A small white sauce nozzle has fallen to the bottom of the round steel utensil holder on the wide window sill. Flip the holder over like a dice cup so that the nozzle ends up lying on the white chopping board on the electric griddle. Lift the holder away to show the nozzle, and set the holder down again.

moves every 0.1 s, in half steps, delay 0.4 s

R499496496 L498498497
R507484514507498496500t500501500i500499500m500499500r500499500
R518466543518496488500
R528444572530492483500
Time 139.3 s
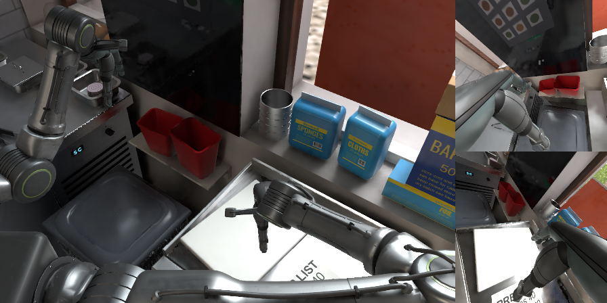C545 R519707398500600500501500600114t518487647i525624648m505625649r485625645l467623622e567623306 L425654467500600500499500400114t518513647i525376648m505376649r485375645l467377622e386664399

R533428591538488478500
R532414601544486476500l500499500
R530402607548482475500
R526390610553480475500
R523378609556478473500l500501500
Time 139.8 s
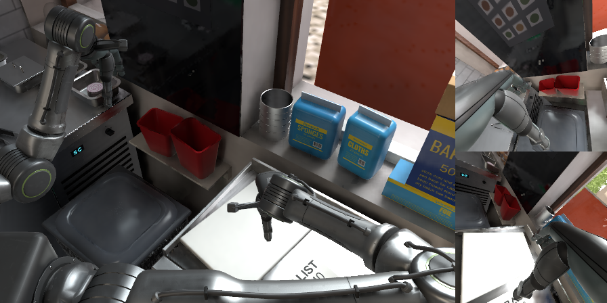C545 R524699410509599515495486599114t518488647i525623648m505624649r485624645l467623622e567623308 L425654467500600500499500400114t518513647i525376648m505376649r485375645l467377622e386664399

R519368605558476472500
R514362601559474469500
R512358595561472465500
R510354589563472461500
R511354583565472457500
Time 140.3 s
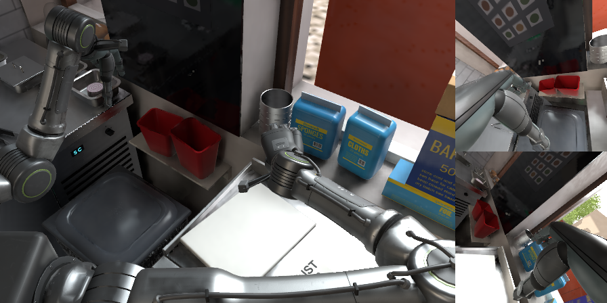C545 R530679431520587546479458588114t518488647i525623648m505624649r485624645l466623622e568624311 L425654467500600500499500400114t518513647i525376648m505376649r485375645l467377622e386664399

R513356575565474453500
R516368568563478450500
R519386562560482446500
R521412553553486449500
R518446543541492457500
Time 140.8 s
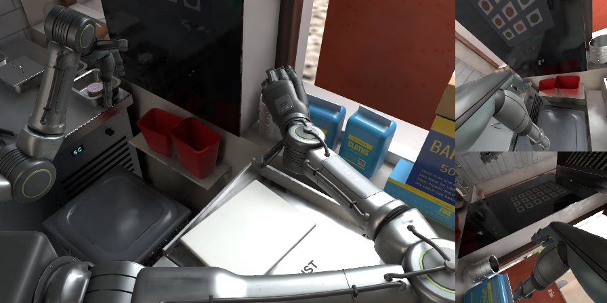C545 R533649451526554580450437559114t518488647i525623648m505624649r485624645l467623623e568632315 L425654467500600500499500400114t518513647i525376648m505376649r485375645l467377622e386664399

R516472535529496464500
R514486529522500471500
R513490527519500474500
R510494527517500475500
R504512528513498472500
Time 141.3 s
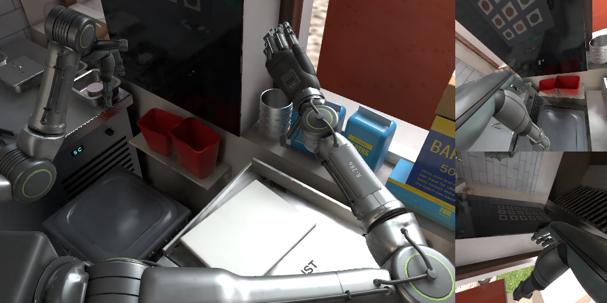C545 R537631463530517594425442534114t518488647i525623648m505624649r485624645l467623623e566647323 L425654467500600500499500400114t518513647i525376648m505376649r485375645l467377622e386664399

R495532532509496470500
R490548535504494469500
R485556539501492468500
R486568545500496467500
R490584557499502469500
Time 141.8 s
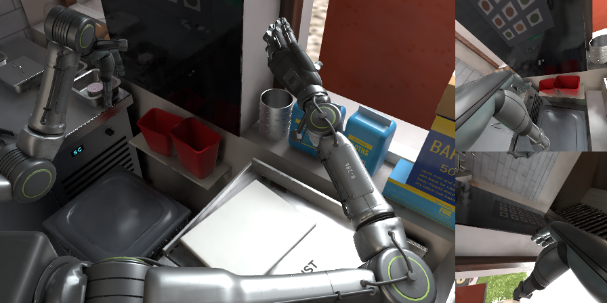C545 R539632470530501595415454527114t518488647i525623648m505624649r485624645l467623623e563659330 L425654467500600500499500400114t518513647i525376648m505376649r485375645l467377622e386664399

R491602566499506469500
R485620572496508472500
R475632571491506472500
R464636566487506477500
R455632558485504481500
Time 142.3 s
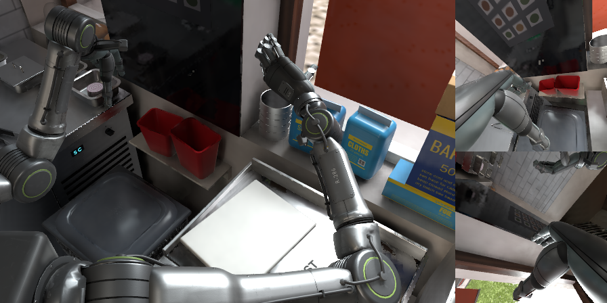C545 R538646480528494596407474526114t518488647i525623648m505624649r485624645l467623623e555675341 L425654467500600500499500400114t518513647i525376648m505376649r485375645l467377622e386664399

R449622550485502484500
R446614542484500487500
R446604535485500488500
R446596531486500490500
R448586527487500492500
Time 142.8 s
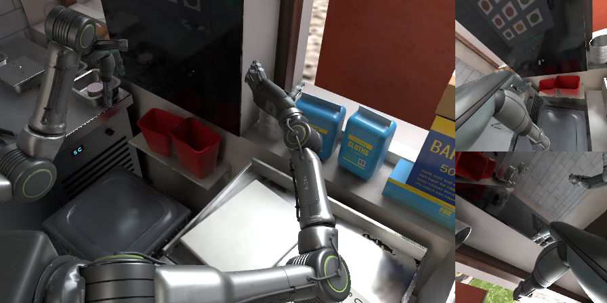C545 R531675495531496595405492531114t518488647i525623648m505624649r485624645l467623623e539693353 L425654467500600500499500400114t518513647i525376648m505376649r485375645l467377622e386664399

R453576523490500495500
R465550516
R478526507496500498500
hold
hold
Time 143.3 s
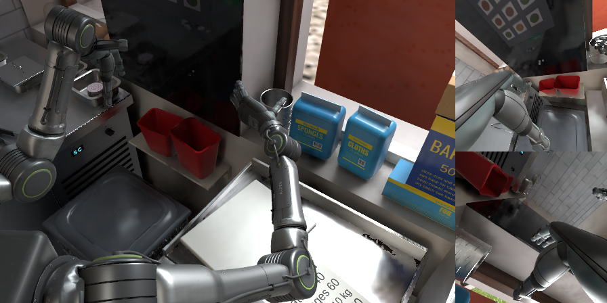C545 R521694501531502595405501531114t518488647i525623648m505624649r485624645l467623623e527703359 L425654467500600500499500400114t518513647i525376648m505376649r485375645l467377622e386664399

hold
hold
L496498498
hold
R497492495
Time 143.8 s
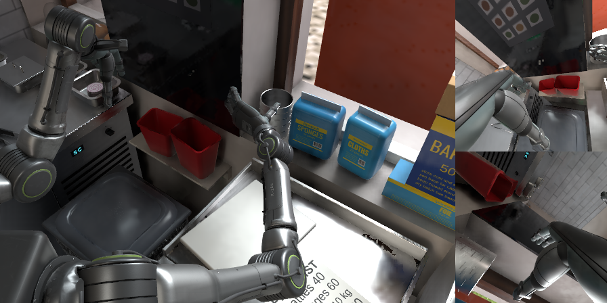C545 R520696502531503595405502531114t518488647i525623648m505624649r485624645l467623623e524704360 L425654467500600500499500400114t518513647i525376648m505376649r485375645l467377622e386664399

hold
R496492493
hold
hold
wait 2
R496500498 L498502497
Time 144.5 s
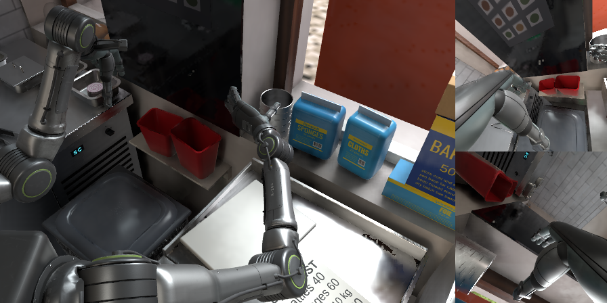C545 R519696502531503595405502531114t518488647i525623648m505624649r485624645l467623623e525704360 L425654467500600500499500400114t518513647i525376648m505376649r485375645l467377622e386664399

R496510498e495514508 L498512497e498512501
R496528498e495532508 L498530497e499530503
R498546497e495548508 L496548498e498548501
R499560498e493558504 L496562498e499560498
R499564498e493560504 L496564498e499562498
R498562497e493560504 L498564497e499562498
R495556496e494558506 L498558497e498558501
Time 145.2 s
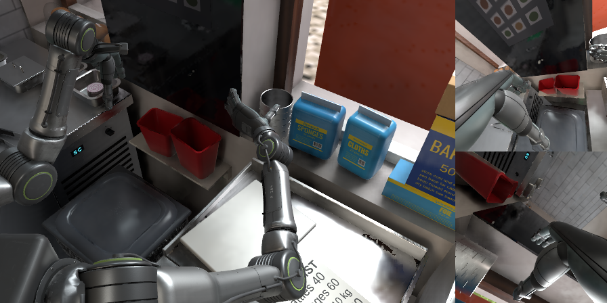C545 R519700502531503595405502531114t518488647i525623648m505624649r485624645l467623623e524708360 L425658467500600500499500400114t518513647i525376648m505376649r485375645l467377622e386668399

R495552496e496558505 L498554497e499554503
R496552498e497558507 L498554497e498554504
R498556497e496560505 L498558497e498558501
R499554498e497558507 L496558498e498556504
R498552497e497558507 L496554498e498554504
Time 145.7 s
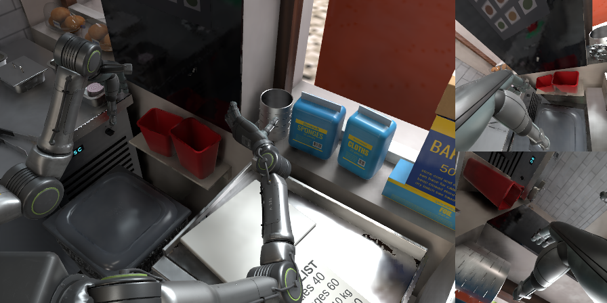C545 R519714502531503595405502531114t518488647i525623648m505624649r485624645l467623623e524720360 L425672467500600500499500400114t518513647i525376648m505376649r485375645l467377622e386681399

R498542497e500554507 L498542497e495546508
R496526498 L498528497
hold
hold
hold
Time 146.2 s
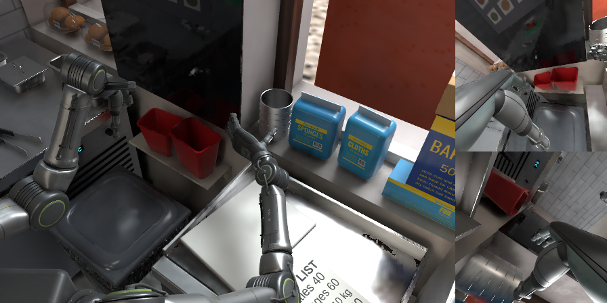C545 R519724502531503595405502531114t518488647i525623648m505624649r485624645l467623623e524732360 L425682467500600500499500400114t518513647i525376648m505376649r485375645l467377622e386692399

hold
hold
R498498497
R502500503
R523508528499502498500
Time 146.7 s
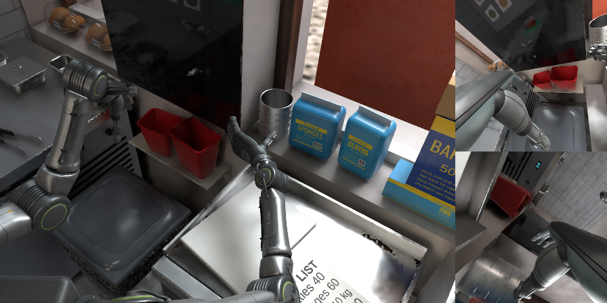C545 R519726502531503595405502531114t518488647i525623648m505624649r485624645l467623623e524734360 L425684467500600500499500400114t518513647i525376648m505376649r485375645l467377622e386694399

R543516555497502499500
R555520574
R556520578
R551518574499502498500
R547516568499506498500
R541514559499514498500
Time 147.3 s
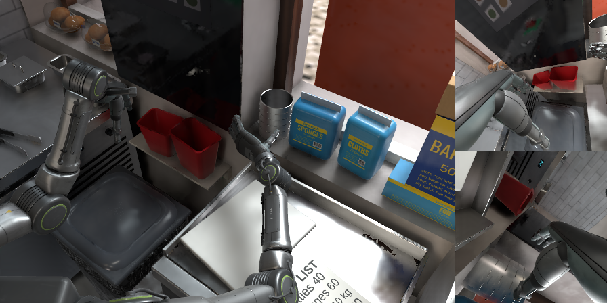C545 R526729510531504595405502531114t518488647i525623648m505624649r485624645l467623623e523730367 L425684467500600500499500400114t518513647i525376648m505376649r485375645l467377622e386694399

R534512552498518501500
R528512544498518501500t500499500
R521508536500516500500
R519506528500512500500
R513502520499510498500
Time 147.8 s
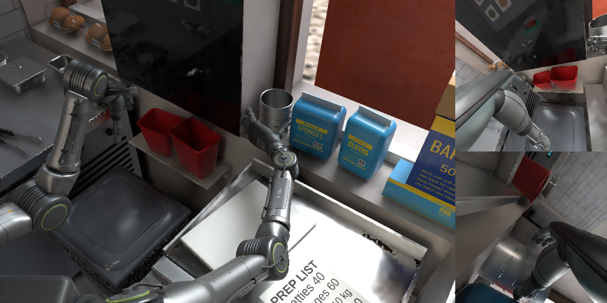C545 R535732523536503593407503536114t518489647i525623648m505624649r485624645l467623623e517720382 L425684467500600500499500400114t518513647i525376648m505376649r485375645l467377622e386694399

R508498512
hold
hold
hold
hold
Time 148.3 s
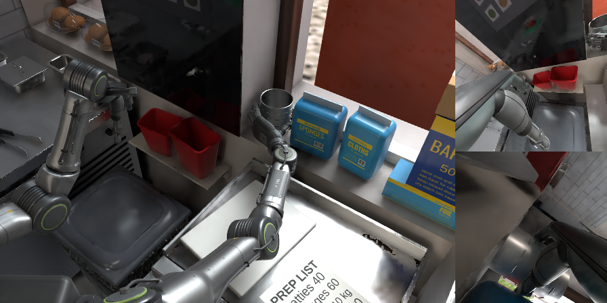C545 R540734529544504590410503544114t518488647i525623648m505624649r485624645l467623623e513714391 L425684467500600500499500400114t518513647i525376648m505376649r485375645l467377622e386694399

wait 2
R495494492
Rt501499500
R496494491
Rt500499500
R497494492
hold
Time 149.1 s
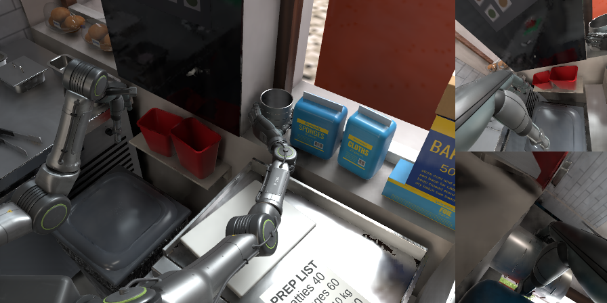C545 R540734529544504590410503544114t518488647i525623648m505624649r485624645l467623623e513714391 L425684467500600500499500400114t518513647i525376648m505376649r485375645l467377622e386694399

hold
Rt499504501i500495501m500498500r500498500l500499501
R498494497t500508501i500492501m500495500r500495500l500496502
R498494497t500511500i500490500m500491500r500492500l500494503
Rt500508500i500501500m500490500r500490500l500494503
Rt500497500m500496500r500489500l500495503
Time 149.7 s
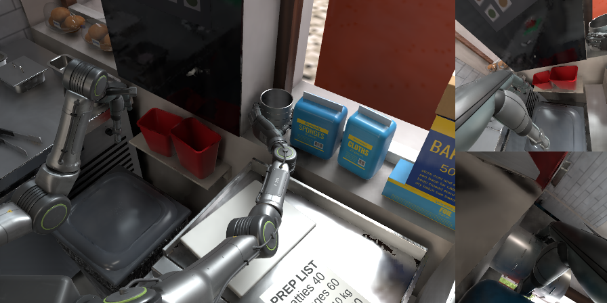C545 R540734529544504590410503544114t518489648i525622649m505623649r485624645l467622623e513714391 L425684467500600500499500400114t518513647i525376648m505376649r485375645l467377622e386694399

R497492495t500509502i500493501m500499500r500499500
R497490495t500522502i500486501m500498500r500498500
R496488493t501532502i500484501m500496500l500499501
R493484493t500528502
R490480488m500494500r500496501
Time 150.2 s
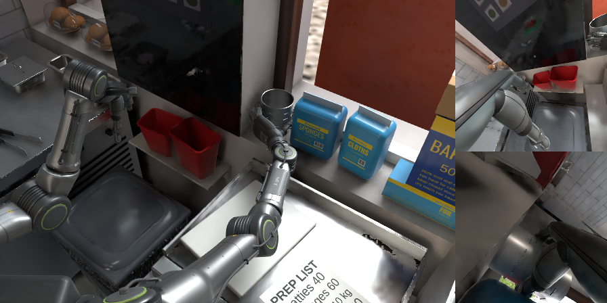C545 R540734529544504590410503544104t518494648i525615649m505616649r485614645l467613627e513713391 L425684467500600500499500400114t518513647i525376648m505376649r485375645l467377622e386694399

R483472478t498525501i499484502l500502499
R475468466l500499500
R464466452r501497500
R457468442
R465474451
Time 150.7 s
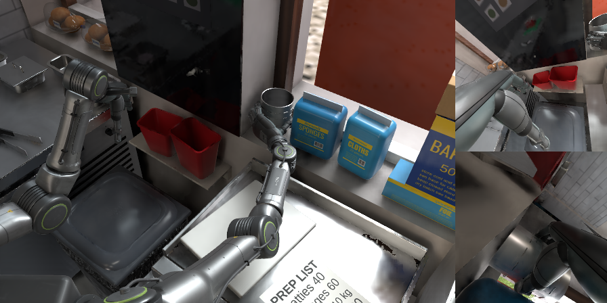C545 R539732529544504590410503544101t520498648i525617649m505617649r485615645l467614627e514715389 L425684467500600500499500400114t518513647i525376648m505376649r485375645l467377622e386694399

R476482468503500501500
Rt497524501i500483502r500495501
hold
hold
hold
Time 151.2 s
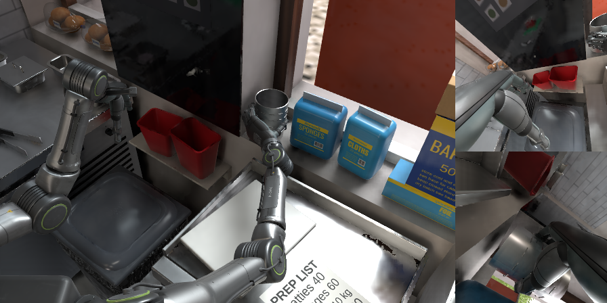C545 R534728520544504590410503544101t520498648i525617649m505617649r485616644l467613627e518725378 L425684467500600500499500400114t518513647i525376648m505376649r485375645l467377622e386694399

Rt496524501r500496500l501500500
hold
R498494497
hold
hold
R496494498
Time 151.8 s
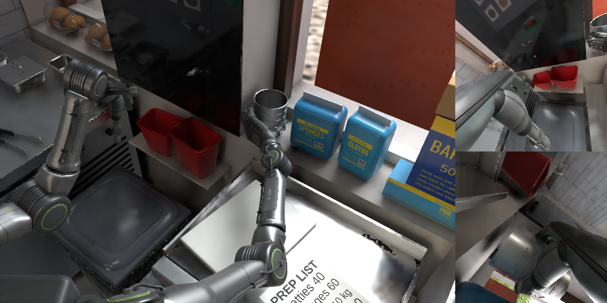C545 R533728520544504590410503544101t518498648i525617649m505617649r485616645l467613627e518725378 L425684467500600500499500400114t518513647i525376648m505376649r485375645l467377622e386694399

hold
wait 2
R479492471
R458490444501500502500
R441488417t498523501i499482502m501493501l499499501
R432484403502500506500
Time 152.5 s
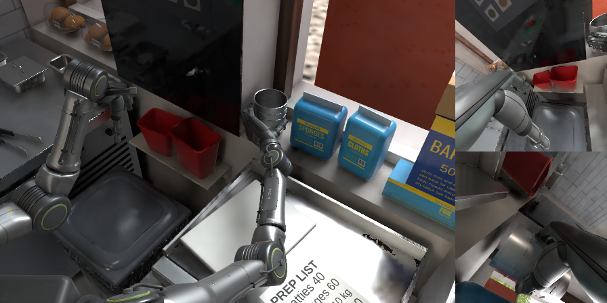C545 R533728520544504590410503544101t518498648i525617649m505617649r485616644l468614627e518725378 L425684467500600500499500400114t518513647i525376648m505376649r485375645l467377622e386694399

R426486391502500511500
R422488377501498516500
R417492363499492527500
R416490349496488538500
R418490341492484550500
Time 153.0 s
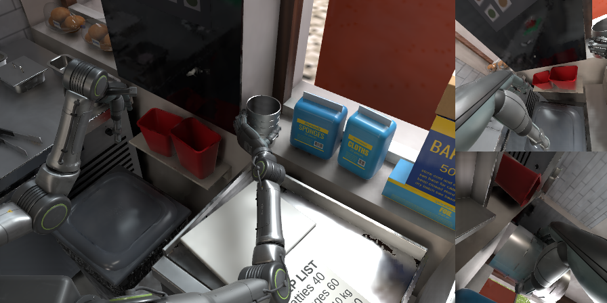C545 R524727506544505589410500544101t518498648i525616649m505617649r485616644l466614627e520735364 L425684467500600500499500400114t518513647i525376648m505376649r485375645l467377622e386694399

R420492335488482558500
R422494333485478565500
R422496333482478567500
R422498336482480567500
R421500339479482564500
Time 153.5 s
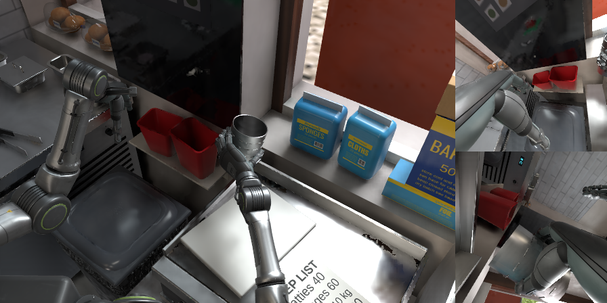C545 R508726478535518592410478539101t518498648i525616649m505617649r485615644l466614627e526743340 L425684467500600500499500400114t518513647i525376648m505376649r485375645l467377622e386694399

R423506345478482562500
R427512352476482559500t499524502i499484502m500494500r501495501l501499500
R431518359473482558500
R436524365471484557500
R438530373466484558500r500498500l500502499
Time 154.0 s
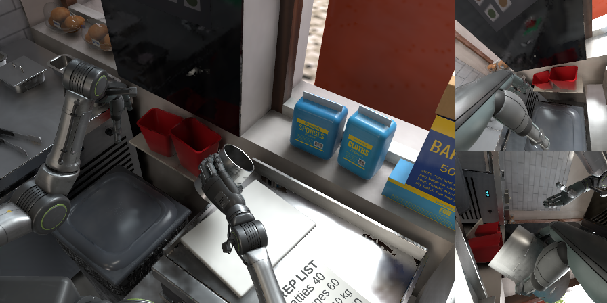C545 R491728446510540591423445533101t518497648i525616649m505616649r485615644l466614627e533742313 L425684467500600500499500400114t518513647i525376648m505376649r485375645l467377622e386694399

R444536381466486558500
R449542397467488555500
R459548415471490550500
R468548433474492544500
R477544450478494536500
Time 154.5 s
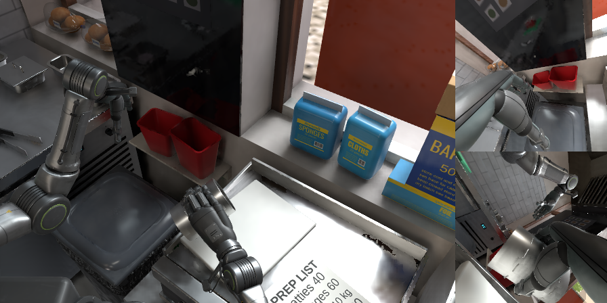C545 R477734420482555581445426538101t518496648i525615649m505615649r486614645l467612628e532741291 L425684467500600500499500400114t518513647i525376648m505376649r485375645l467377622e386694399

R489530469481496529500
R498516487485496524500
R506504498487498520500
R509498503489498519500
R510492505489500519500
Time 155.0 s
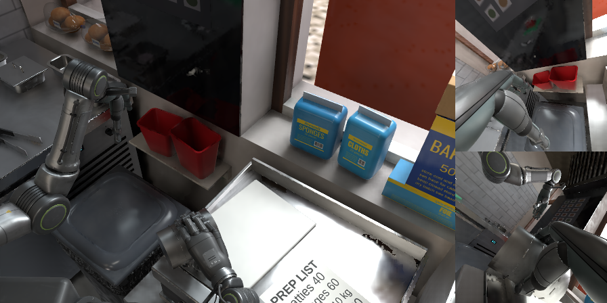C545 R470744406461560570466420550101t518496648i525615649m505615649r485614645l467613627e524744277 L425684467500600500499500400114t518513647i525376648m505376649r485375645l467377622e386694399

R509492503490500518500
R509490503491500515500
R509490503493500514500
R508490505494500513500
R507490503493502512500t500526502m499496500r500497500
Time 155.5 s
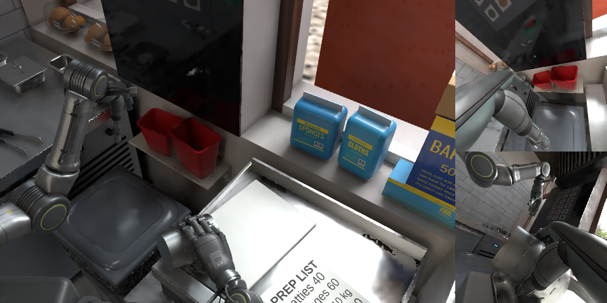C545 R472744407452559565477420556101t518496648i525615649m505615649r485614645l467613627e527742278 L425684467500600500499500400114t518513647i525376648m505376649r485375645l467377622e386694399

R506490501495502510500
R504492502494500509500
R504492502495500508500
R504492502495500508500
R503494501497500507500
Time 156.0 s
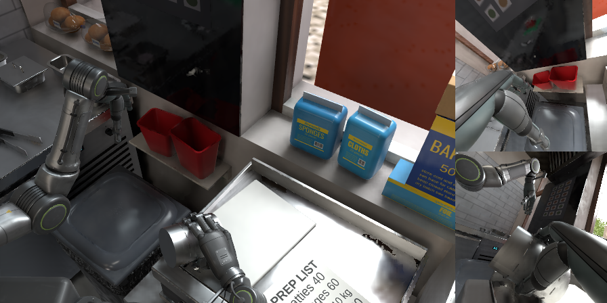C545 R474743407447558562484421560101t518496648i525615649m504616649r485614645l467613627e530740279 L425684467500600500499500400114t518513647i525376648m505376649r485375645l467377622e386694399

R503494501497500507500
R503494501497500507500
R503494501497500507500
hold
hold
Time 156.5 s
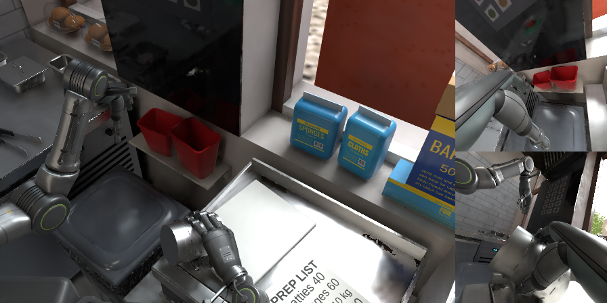C545 R475742408444557560488422562101t518496648i525615649m504616649r485614644l467613627e531739280 L425684467500600500499500400114t518513647i525376648m505376649r485375645l467377622e386694399

hold
hold
hold
hold
R497498499
